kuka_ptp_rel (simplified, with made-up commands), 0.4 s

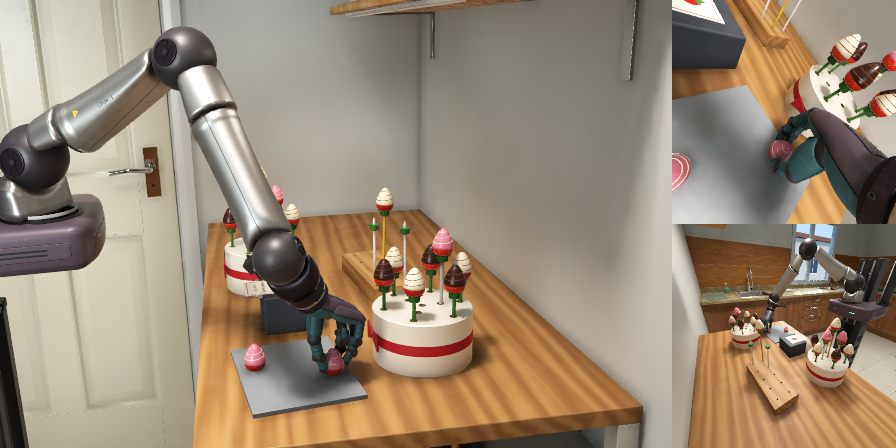R joints 31 62 -18 84 77 51 -129, 521 -280 32, 0 0 -100, 87 50 0, 26, tips 15 26 124, 24 66 125, 6 68 125, -10 40 61, -21 40 55. Torso joints 780. Base. Camera 289 -1302 550, 22 94 -26, 97 -24 -3

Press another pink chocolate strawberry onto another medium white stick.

PTP_REL {A1 -1.41, A2 -3.89, A3 -0.41, A4 2.77, A5 -0.66, A6 -0.40, A7 2.21}
GRIP(10.9)
SET_thumb({thumb_x 0.7, thumb_y 0.1, thumb_z -1.0})
SET_ring({ring_x 0.2, ring_y 0.8, ring_z -4.2})
SET_little({little_x -0.9, little_y 0.6, little_z -2.6})
